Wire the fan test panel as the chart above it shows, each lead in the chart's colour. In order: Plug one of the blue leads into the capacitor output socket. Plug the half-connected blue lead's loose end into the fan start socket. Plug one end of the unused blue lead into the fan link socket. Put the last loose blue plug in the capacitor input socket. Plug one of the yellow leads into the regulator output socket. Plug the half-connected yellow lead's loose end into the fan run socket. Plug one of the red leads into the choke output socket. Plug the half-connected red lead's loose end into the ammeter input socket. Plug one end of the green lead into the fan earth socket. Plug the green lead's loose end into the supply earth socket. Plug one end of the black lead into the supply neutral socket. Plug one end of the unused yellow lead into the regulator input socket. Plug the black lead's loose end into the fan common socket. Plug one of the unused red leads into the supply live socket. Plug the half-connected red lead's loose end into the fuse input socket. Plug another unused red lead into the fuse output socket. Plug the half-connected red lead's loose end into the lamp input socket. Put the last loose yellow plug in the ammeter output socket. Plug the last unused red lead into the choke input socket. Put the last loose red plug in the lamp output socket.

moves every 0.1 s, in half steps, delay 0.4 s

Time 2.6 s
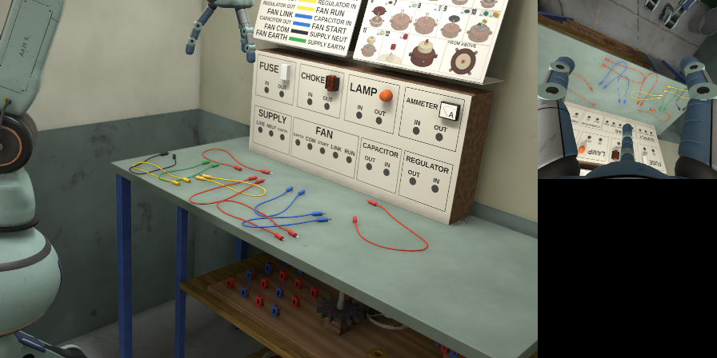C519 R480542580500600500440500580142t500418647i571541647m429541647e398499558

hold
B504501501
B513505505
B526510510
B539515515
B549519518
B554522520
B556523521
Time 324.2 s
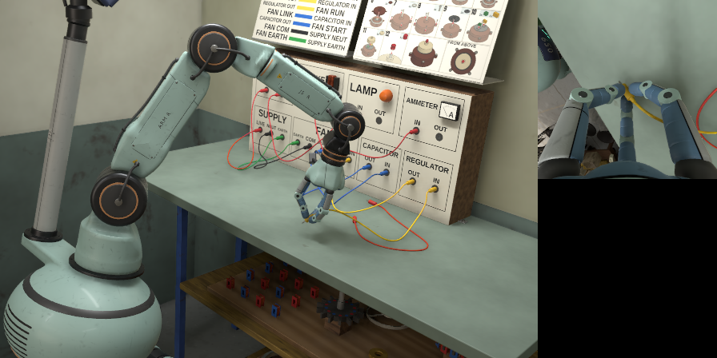C519 R534639594477597505596524484007t500488644i511505645m490505645e470542582

R576444527535570487500m517496491
R574448526535572487500
R571450527535572486500
R571454529537570487500t500505497i482495490
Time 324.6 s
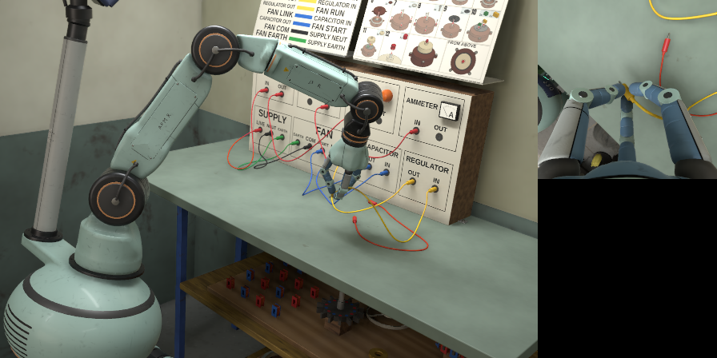C519 R550624600490595530585525453007t500488644i511505645m490505645e473542579

R574454530537572487500
R575458533535570487500t500505498m517495490
R578458536535570487500
R581460540532568488500t500504498
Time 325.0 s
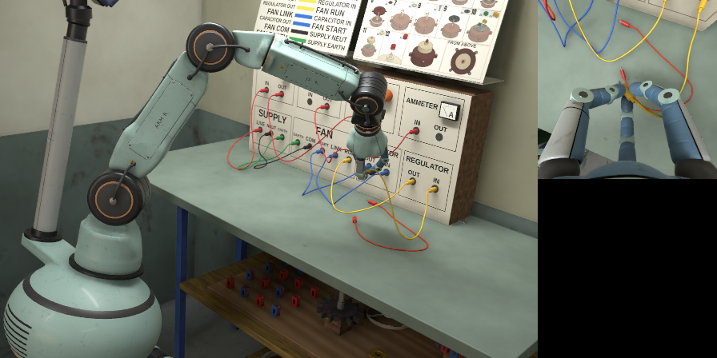C519 R567613606519584551554534423007t500488644i511505646m490505645e470541577

R585464544530564488500m517496490
R581474549527554490500
R570484548519542491500i482495490
R554492541512526493500m518496490
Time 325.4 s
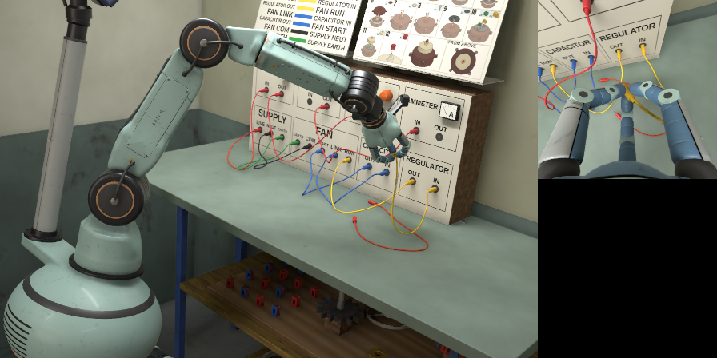C519 R585602613553567552515553416007t500489644i511506646m490505645e467539579

R534498531506512496500
R515500516t500503499
R504500506501502498500i482496490
hold
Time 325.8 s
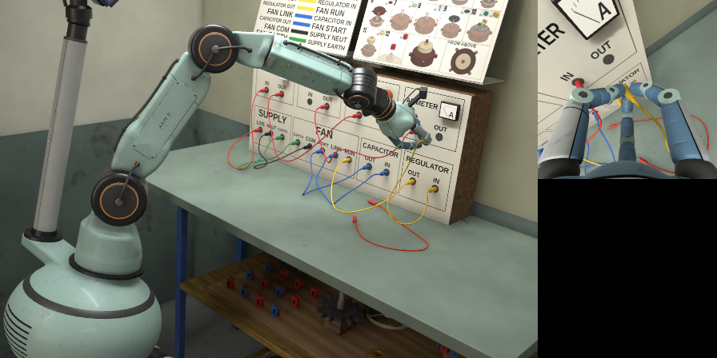C519 R602596623575554537487568428007t500489644i511506646m490505645e472543584

hold
Rm517496491
hold
hold
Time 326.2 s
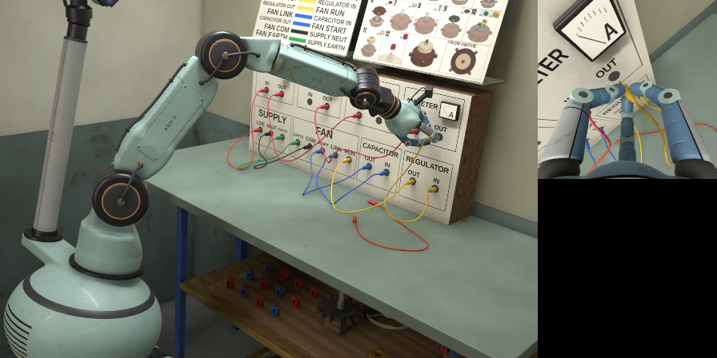C519 R607596627578552535484570431007t500488644i511506646m490506645e475545586

R507500508502498496500i481495490m518496490
R514500513505496494500
R513500510t500502499
R508502506m518497490
